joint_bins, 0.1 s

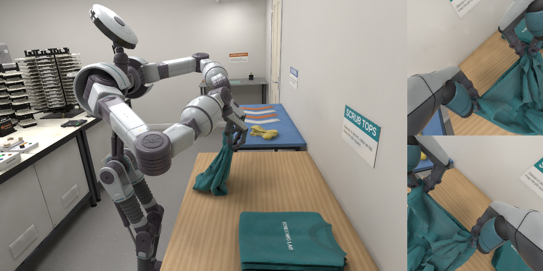R joints 70 46 -64 120 57 -90 53, 578 -117 263, -25 -5 -97, 95 21 -25, 0, tips 22 45 153, 31 64 155, 6 62 153. L joints 106 46 -106 120 67 -68 68, 575 97 265, -24 5 -97, -95 21 25, 0, tips 22 -46 153, 29 -66 155, 6 -63 153. Torso joints 558. Base. Camera 609 -1318 763, -13 93 -35, 99 11 -7

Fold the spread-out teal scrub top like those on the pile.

128 125 127 120 128 130 124 0 128 128 128 128 128 128 128 128 128 126 126 128 121 128 131 124 1 128 128 128 128 128 128 128 128 128 128 128 128 128
